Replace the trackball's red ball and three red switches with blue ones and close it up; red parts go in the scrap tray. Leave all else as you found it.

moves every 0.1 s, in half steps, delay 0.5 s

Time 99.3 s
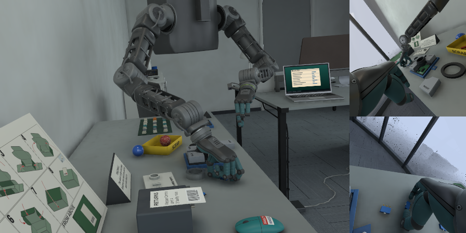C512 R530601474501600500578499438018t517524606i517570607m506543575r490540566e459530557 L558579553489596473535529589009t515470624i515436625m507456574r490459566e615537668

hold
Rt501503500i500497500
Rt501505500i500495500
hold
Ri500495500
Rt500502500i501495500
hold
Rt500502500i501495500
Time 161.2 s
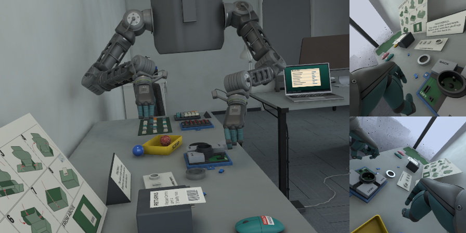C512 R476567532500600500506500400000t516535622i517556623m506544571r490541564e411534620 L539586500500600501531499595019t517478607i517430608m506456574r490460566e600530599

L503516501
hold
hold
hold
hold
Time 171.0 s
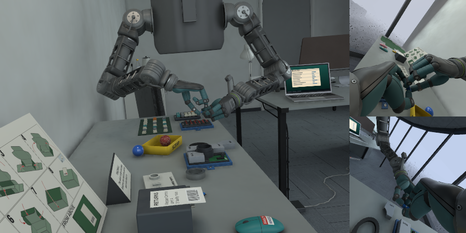C512 R522561545533594498594467503004t515534624i516561625m506544574r490540566e429540610 L521565544405531494494501600007t518469607i518439608m506455564r490458558e622543641

Ri500496500
Rt500504499i500498499
Rt501509498i501495498m500500498r500500498
Rt501512497i501492497m500500497r500500497
Rm500500497
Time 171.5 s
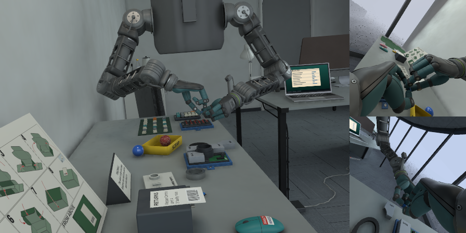C512 R522561545533594498594467503000t515537624i516557625m506544574r490540566e429540610 L521565544405531494494501600007t518469607i518439608m506455564r490458558e622543641

Rm500500497r500500497
Ri502491497m500500497r500500497
Rm500500497
Rm500500497r500500497
hold
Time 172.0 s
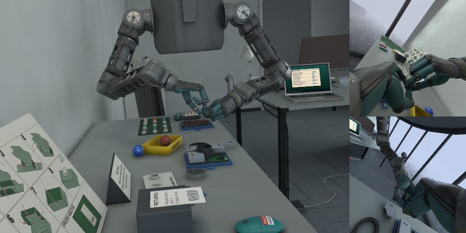C512 R522561545533594498594467503000t515538624i516555625m506544572r490540564e429540610 L521565544405531494494501600007t518469607i518439608m506455564r490458558e622543641

Rm500500497r500501497 Lt500498499i501504497
Lt500499500i500502499
Lt500501500i500499500
R500500500m500501498r500501498 Lt500503500i500497501
Lt500506501i500495500
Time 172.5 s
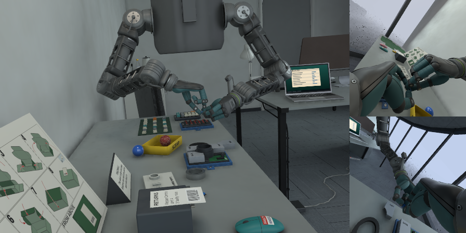C512 R522561545533594498594467503000t515538624i517555625m507544567r490541560e429540610 L521565544405531494494501600008t518469607i518439608m506455564r490458558e622543641

Lt499508500i499491499m500501504r500501504
Lt499504499i499494499m500501507r500501505
Lm500501507r500501506
L502500499t500498499m500500506r500501505
L512496499
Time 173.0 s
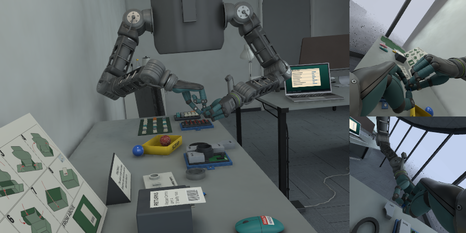C512 R522561545533594498594467503000t515538624i517555625m507544564r490542557e429540610 L521565544405531494494501600011t518472607i518437608m506455564r490458558e622543641

R500498500500502500500 L526492502t500499500
R502492496500506500500 L544486504m500500501
R505488489499514503500 L553484503502500499500
R509500474502532506500 L542490494501500490500
R514520459505550511500 L524500482501500480500
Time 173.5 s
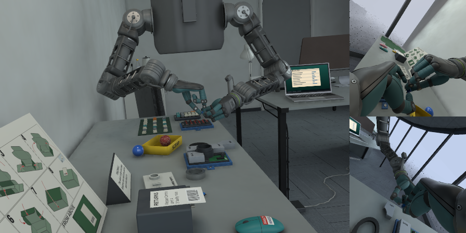C512 R522561545533594498594467503000t515538624i517555625m507545564r490542556e429540610 L521565544405531494494501600018t517476606i517430608m506456572r490460565e622543641

R516534448506562513500 L517508467503500464500
R520536441506570513500t502510497m500500499r500501500e551524511 L526512453504500449500
R524538438507572514500e570528511 L536512439504500437500
R524538438509574513500 L538514434503502433500
R522540439512574511500e578512494 L535514433502508431500
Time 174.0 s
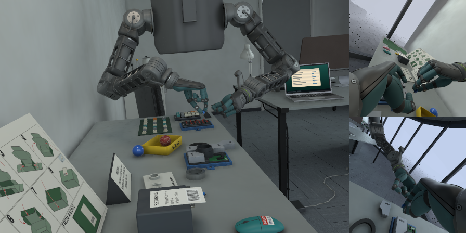C512 R523561541529595494595470488000t515538624i517555625m507545564r490542556e429540611 L532562543407536494494501600017t517476607i517430608m506456574r490460566e630537641

R519540439514574510500e564494469 L533516437500514432500
R520538436513572508500e553478450 L531516438497524435500
R520538436513572506500e552468438 L529518439495534438500
R518538440512568504500e561466444 L529520439494542444500
R513538448511560502500e570470460 L533524437491548451500
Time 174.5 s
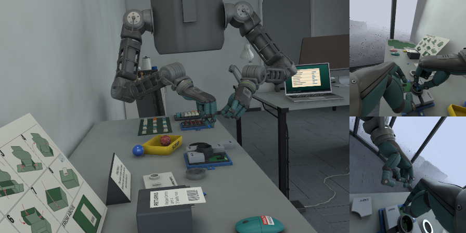C512 R528571526512599489572484432000t515538624i517555625m507545563r490543556e443545612 L539567530435576497496501600017t517476607i517430608m506456574r490460566e624539632

R509538470508536502500 L539526433490556463500
R505536489503516501500 L546530428492562477500
R499524498 L547530427495560489500
R498512501 L544526432498554497500
L532518447498542501500
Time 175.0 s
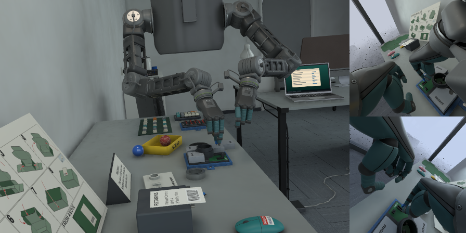C512 R532581510503600498518498402000t515538624i517555625m507545563r490543556e459540600 L549573514484599503525501597017t517476607i517430608m506456574r490460566e620530609

L520512465498530501500
L512508485500516500500
L506504494
L503502498499502498500
hold
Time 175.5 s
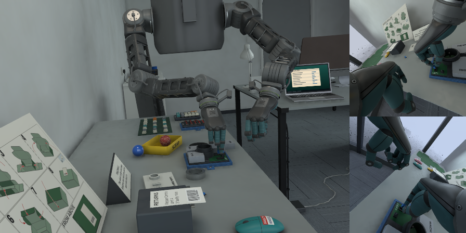C512 R532587507502600500507500400000t515538624i517555625m507545563r490543556e466538598 L561580496500600500569500573017t517476607i517430608m506456574r490460566e614519595

hold
hold
hold
R500506500494506506500t503510497i501492497
R501512502488512511500
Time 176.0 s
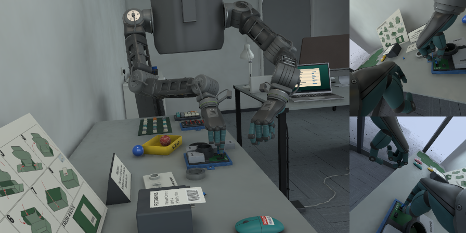C512 R532587508502600500507500400000t515538624i517555625m507545563r490543556e466538598 L563582492500600500576500565017t517476607i517430608m506456574r490460566e608517590

R502514503488512511500
R501514502492506506500
R499510498495502503500
R499510498498502501500
R500506500
hold
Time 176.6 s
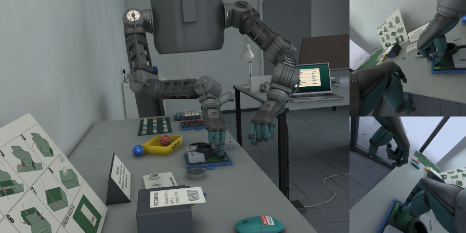C512 R532589508497600495502495400000t516539624i517555625m507545563r490543556e467538599 L563582492500600500576500565017t517476607i517430608m506456574r490460566e608517590

hold
Rt502513495i501488495m500500501
Rt504525488i504476488m500500502r500499501
R498508501t506537479i507465478m500500501
R498510501t506538478i508465478
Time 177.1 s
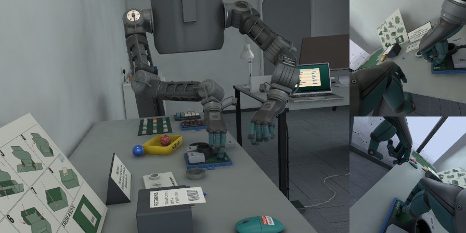C512 R532591507495600492499492400000t516539624i517555625m507545563r490543556e469538600 L563582492500600500576500565017t517476607i517430608m506456574r490460566e608517590

R499514503i508464477m500500499r500501500
R499518503
R498522504r500501499
R498524504
Rt505537478m500500499
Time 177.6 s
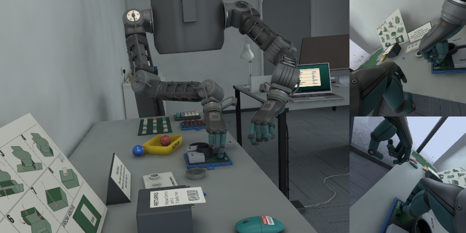C512 R532591508495600492499492400000t516540624i516555625m507545564r490542557e469539600 L563582492500600500576500565017t517476607i517430608m506456574r490460566e608517590

hold
R497518502
R496512501
R496506501
R497502499
R497502499
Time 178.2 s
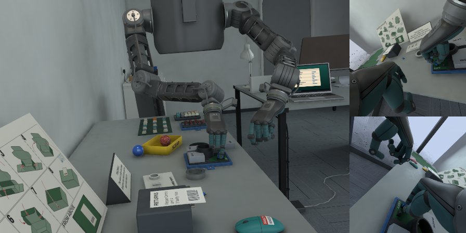C512 R533592508496600491499491400000t515540623i516555625m507545563r490543556e469539600 L563582492500600500576500565017t517476607i517430608m506456574r490460566e608517590

hold
R497502499
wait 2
Lt500502504i498497506
Lt500511513i497486515
Lt501525517i498473516
Lt499531512i500470509
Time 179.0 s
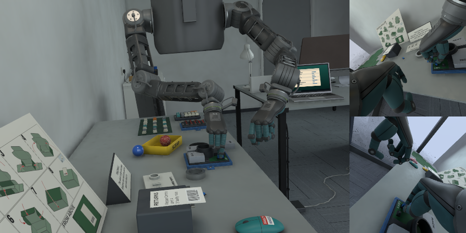C512 R532591508495600492499492400000t515540623i516555625m507545563r490543556e469539600 L563582492500600500576500565017t517476607i517430608m506456574r490460566e608517590

Lt500526504
Lt498514499i501491499
hold
hold
Lt499501500
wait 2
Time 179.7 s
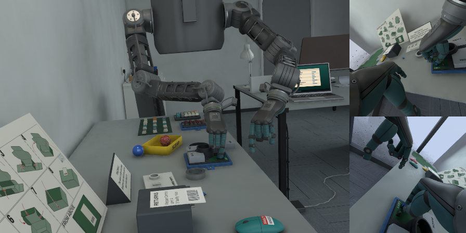C512 R532591508495600492499492400000t515540623i516555625m507545563r490543556e469539600 L563582492500600500576500565065t517507624i515397624m506456574r490460566e608517590

Rt504529485i506472484 L497500509500494500500t500490502i500505502
R497500499t501510496i502490496 L492502524500488500500t500488502i499511502
R497484499t500499500i500501500 L487504542500482500500t500492501i499511501
R496464501500498500500t500497500i500503500 L482506556500476500500t500496500i500505500
R484440506502494499500t500496500i499505500 L477506566500470500500t500497500i500503500
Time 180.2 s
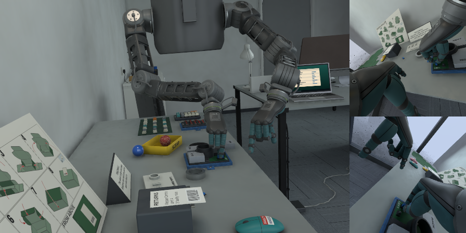C512 R532591508495600492499492400000t515540623i516555625m507545563r490543556e469539600 L563582492500600500576500565072t515513623i515394624m506456574r490460566e608517590

R468428514503486498500t500492500i499508500m500499505r500498504 L475506574500466500500t500501500i500501500
R441434530506476498500i499505500m500499504r500497506e409506501 L474506576501464502500t500496501i500507501m500500499r500500499
R419446540508468497500m500499508r500498507e382502507 L472506577501464502500t500498500i500501500m500500501r500500501
R411454543509464499500t500499500m500500505r500499506 L471506575500464500500t500496500i500502500m500500499r499500500
R420458539509466499500r500500504 L474506576500464500500t500495500i500504500m500500497r500500497
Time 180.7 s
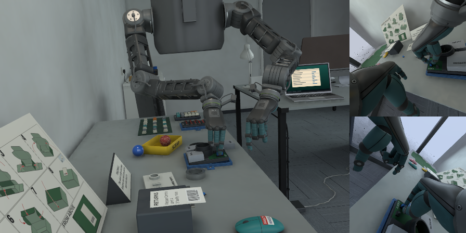C512 R532586508496600492500492400000t515538624i516557625m507545563r490543556e468539600 L560582502500600499566500575056t515501625i515405625m506456574r490460566e616521597

R442470532506474498500m499500502r500500503 L478506575500462500500t500501499i500499499m500500501r500500501
R460478520503484498500m499500502 L478506575500464500500m500500502r500500501
R479490512503492498500 L475506574500464500500i500496500m500500502
R491496504503496501500m500500502 L475506574500464500500i500498500e488530539
Rm500500502 L476504569500466500500
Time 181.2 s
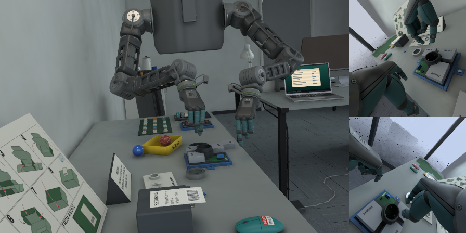C512 R514571517498600497524498403008t515530624i515563625m507544570r490540564e446540602 L553584522500600500539500592050t515498625i515409626m506456574r490460566e624528610

L481506561500472500500
L486514541500482500500
L493520522500492500500
L499516506
L500508500500498500500
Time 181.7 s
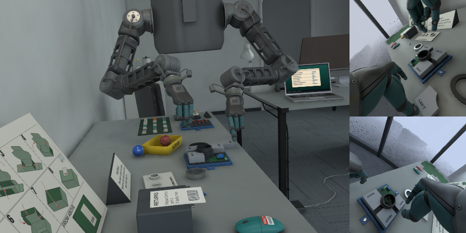C512 R507567521499600500535500406008t515531624i515563625m506543573r490541566e434538605 L548585542500600500508500600052t515499624i515408625m506456574r490460566e622537622

hold
L500502500
hold
hold
hold
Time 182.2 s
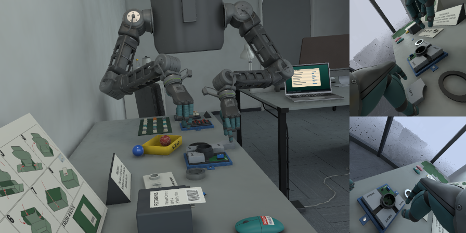C512 R507567521499600500535500406008t515531624i515563625m506543574r490541566e434538605 L545588549500600499496501600052t515499624i515408625m506456574r490460566e619541628

hold
L500510500t500494500i500506500
L502518499500498500500
L500522500t500494500i500506500
L499518498500496500500t500494500i500506500
L499518498t500495500i500506500
L501514497t500495500i500506500
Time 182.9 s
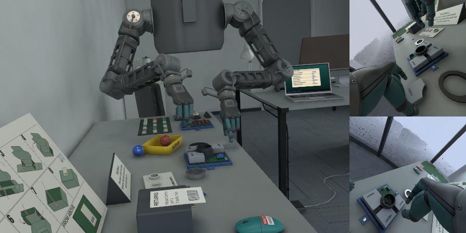C512 R507567521499600500535500406008t515531624i515563625m506543574r490541566e434538605 L545589549500600499495501600052t515499624i515408625m506456574r490460566e619541628

L500508500t500495500i500505500
Li500505500
Lt500496500i500505500
L500500500t500497500i500505500
Lt500499500i500502500
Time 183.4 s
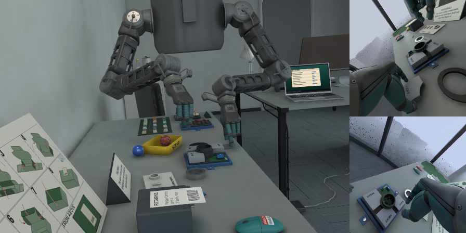C512 R507567521499600500535500406008t515531624i515563625m506543574r490541566e434538605 L545594549500600499493500600037t515490624i515418625m506456574r490460566e617542629

Lt501492499i501507499m500500498r500500498
Lt501486498i502513498m500500497r500500497
Lt501484498i502515497m500500497
Lt501483498i502516497m500500497r500500497
L500498500i501516497m500500497r500500497
L500486500m500500497
L500470500m500500497r500499497
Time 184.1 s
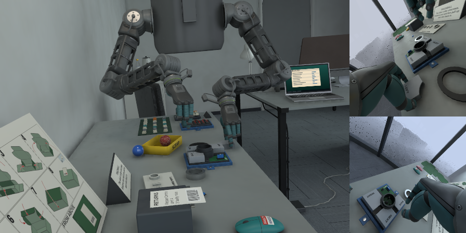C512 R507567521499600500535500406008t515531624i515563625m506543574r490541566e434538605 L545595549500600499493501600030t515485624i515424625m506456573r490460565e617542629

L499448496
L497434488m500500497r500499497e503488476
L489442459e487488456
L480462427m500500497r500499498
L472482408
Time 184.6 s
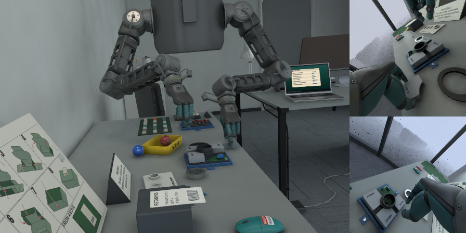C512 R507567521499600500535500406008t515531624i515563625m506543574r490541566e434538605 L545593549500600499493501600029t515484624i515425625m506456568r490460561e617542629

L471494404501502502500
L473500402m500499499r500499499
L474500404500502500500
L474500411
L478502424e457474450
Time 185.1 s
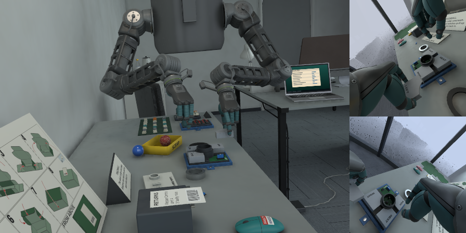C512 R507567521499600500535500406008t515531624i515563625m506543574r490541566e434538605 L542580538500600499493501600029t515484624i515425625m506456564r490458557e615540621

L487512451
L495520479
L499520498500502500500
L498510501
hold
